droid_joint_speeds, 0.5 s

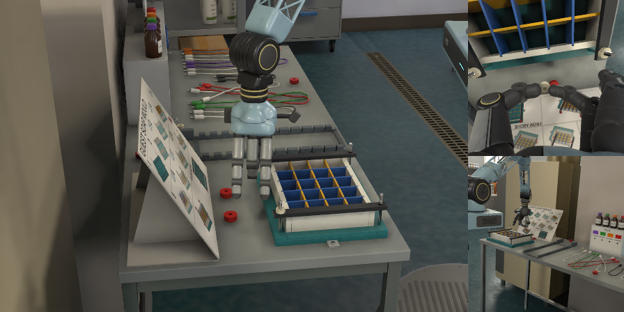R joints -20 50 19 94 -20 37 -43, 667 407 988, 1 5 -100, -1 100 5, 12, tips 0 -21 158, 30 104 172, 0 14 160, -30 106 171. Torso joints 663. Base. Camera 571 1829 1736, 9 -89 -44, -100 -9 -2

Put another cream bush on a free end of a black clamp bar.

[-0.22, -0.35, 0.03, 0.48, 0.05, -0.15, 0.31, 1.00, 0.000, 0.000, 0.000, 0.000, -0.007, 0.003, 0.000, 0.000, 0.000, 0.000, -0.010, 0.005, 0.000, 0.000, 0.000, 0.000]
